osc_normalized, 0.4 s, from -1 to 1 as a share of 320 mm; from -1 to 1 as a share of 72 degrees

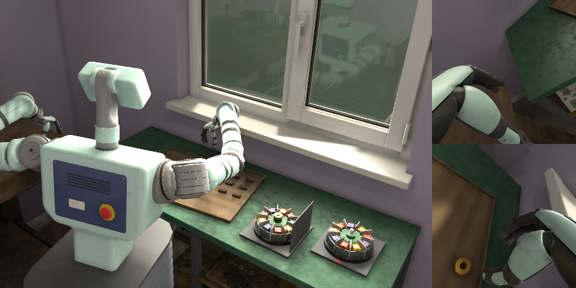R 676 -73 886, 0 0 -100, 52 85 0, 44, tips 12 11 104, 20 67 105, 5 68 105. L 357 458 969, 0 0 -100, -100 0 0, 81, tips 13 10 103, 18 -89 104, 3 -90 105. Base. Camera -833 -640 1782, 82 29 -49, 34 -94 1

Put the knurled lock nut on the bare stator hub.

[0.000, 0.000, -0.161, 0.000, 0.000, 0.000, -0.10, 0.000, 0.000, 0.000, 0.000, 0.000, 0.000, 0.000, 0.000, 0.000, 0.000, 0.000, 0.000, 0.000, 0.000, 0.000, -1.00, 0.000, 0.000, 0.000, 0.000, 0.000, 0.000, 0.000, 0.000, 0.000, 0.000, 0.000, 0.000]
